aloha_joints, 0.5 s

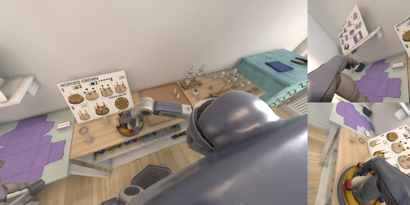R joints 66 46 -101 115 43 -63 4, 402 -94 110, 0 0 -100, 70 72 0, 19, tips 13 28 124, 24 63 126, 6 62 125, -10 41 56, -22 41 51. L joints -81 29 126 141 22 -66 -43, 400 329 264, 54 17 -83, -79 -24 -56, 96, tips 15 12 123, 21 -106 124, 4 -106 125, -13 -107 122, -28 -104 102. Torso joints 621. Base. Head -37 52. Camera 93 -46 696, 50 -37 -79, -60 -80 0
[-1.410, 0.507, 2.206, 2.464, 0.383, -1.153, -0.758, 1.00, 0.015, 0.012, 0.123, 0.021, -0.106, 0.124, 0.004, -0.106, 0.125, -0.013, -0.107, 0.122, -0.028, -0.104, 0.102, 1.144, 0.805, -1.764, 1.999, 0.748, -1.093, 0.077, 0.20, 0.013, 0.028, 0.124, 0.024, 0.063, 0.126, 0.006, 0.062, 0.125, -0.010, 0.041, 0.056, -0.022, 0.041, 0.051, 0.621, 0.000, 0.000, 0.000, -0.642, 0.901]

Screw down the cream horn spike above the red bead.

[-1.408, 0.505, 2.204, 2.462, 0.382, -1.152, -0.757, 1.00, 0.015, 0.012, 0.123, 0.021, -0.106, 0.124, 0.004, -0.106, 0.125, -0.013, -0.107, 0.122, -0.028, -0.104, 0.102, 0.931, 0.349, -1.670, 2.051, -0.167, -1.617, 0.919, 0.05, 0.019, 0.042, 0.120, 0.023, 0.054, 0.123, 0.006, 0.055, 0.122, -0.011, 0.043, 0.055, -0.021, 0.041, 0.051, 0.621, 0.000, 0.000, 0.000, -0.641, 0.901]
